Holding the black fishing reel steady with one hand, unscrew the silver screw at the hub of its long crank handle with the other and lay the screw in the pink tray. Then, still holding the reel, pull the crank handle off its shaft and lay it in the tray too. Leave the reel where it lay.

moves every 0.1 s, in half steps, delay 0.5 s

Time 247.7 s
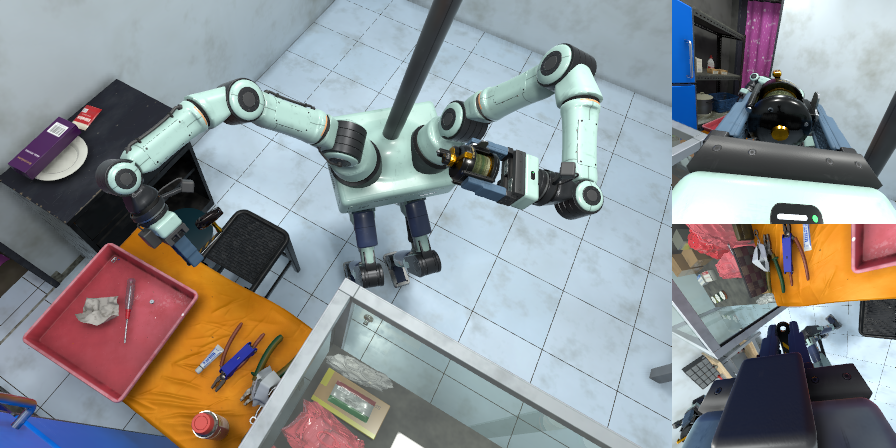C562 R432724343543583465433555549017e454683422 L567663370404478519520496598076e630663433

R401598451509514545500
R403600452509514545500
R409600455508512542500
R425602463506510534500
R445604471505506527500
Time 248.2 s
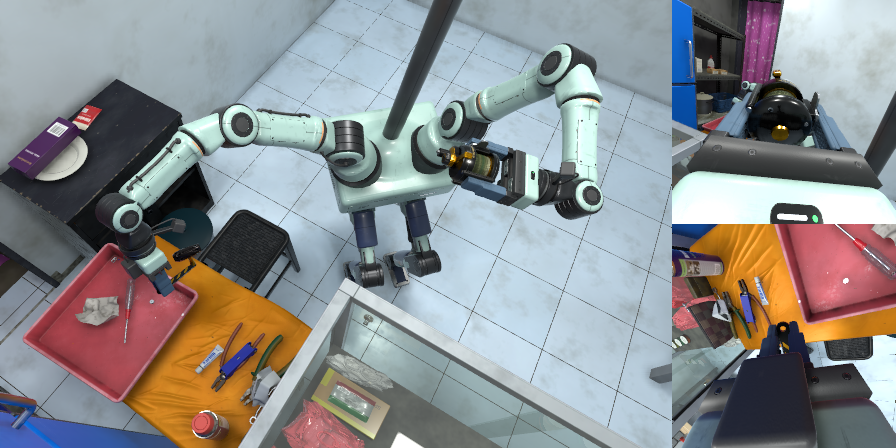C562 R411745333512594469425529560017e451691412 L567663370404478519520496598076e630663433

R469598480
R487590487
R497574492
R502560496
R503542499
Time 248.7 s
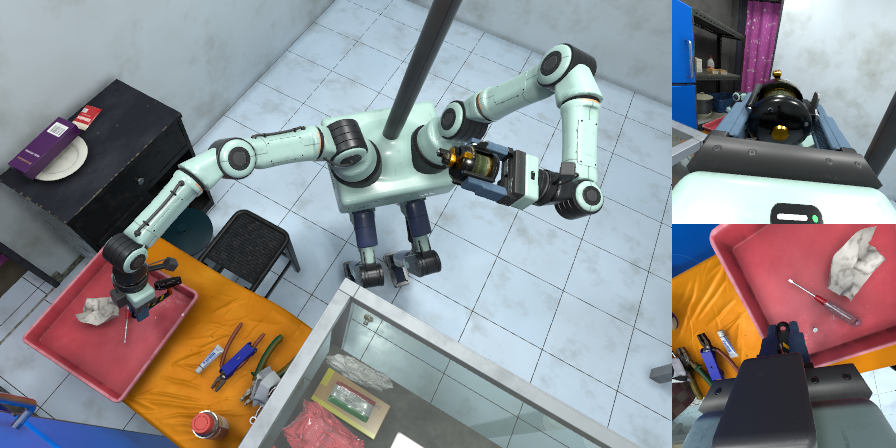C562 R392766326482595475427504568017e449705400 L567663370404478519520496598076e630663433

R503532499
R500524500
R500520500
R500518500
R500516500
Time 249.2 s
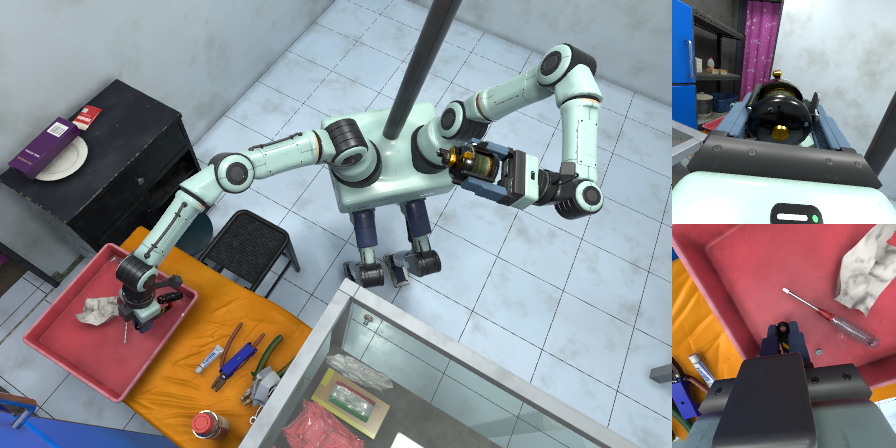C562 R389782323477594476427500569017e448714397 L567663370404478519520496598076e630663433

R500514500
R500512500
R500510500
hold
hold
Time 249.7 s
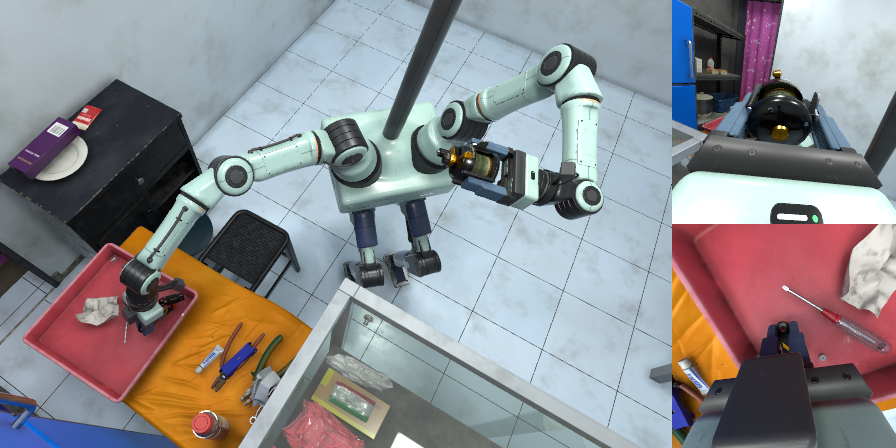C562 R390787323477594476427500568017e447717396 L567663370404478519520496598076e630663433

hold
hold
hold
hold
hold
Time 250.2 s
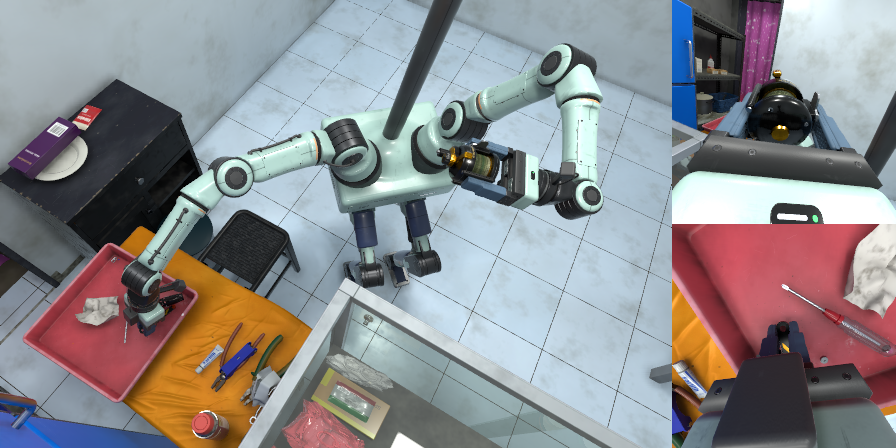C562 R390789323477594476427500568017e447718396 L567663370404478519520496598076e630663433

hold
hold
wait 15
R500500500500502500517
hold
hold
